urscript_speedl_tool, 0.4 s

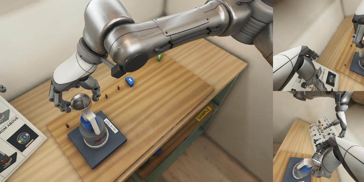R -153 418 275, 1 100 1, -96 1 -27, 57, tips 13 14 134, 26 87 135, 7 88 136, -11 43 70. L -363 400 246, 0 100 0, 19 0 -98, 104, tips 9 10 133, 25 -112 135, 6 -113 135, -11 -113 131. Base. Camera 1491, -2 80 59, 100 2 0

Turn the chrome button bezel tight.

speedl(in_tool([0.000, 0.002, 0.001, 0.00, -0.01, -1.82]), a=5) # right
rq_move(114) # right
set_thumb([0.000, 0.000, 0.000]) # right
set_index([0.000, 0.000, 0.000]) # right
set_middle([0.000, 0.000, 0.000]) # right
set_ring([0.000, 0.000, 0.002]) # right
speedl(in_tool([-0.001, 0.000, 0.000, 0.00, 0.00, 0.00]), a=5) # left
rq_move(0) # left
set_thumb([0.000, 0.000, 0.000]) # left
set_index([0.000, 0.000, 0.000]) # left
set_middle([0.000, 0.000, 0.000]) # left
set_ring([0.000, 0.000, 0.000]) # left
set_base([0.000, 0.000, 0.000])
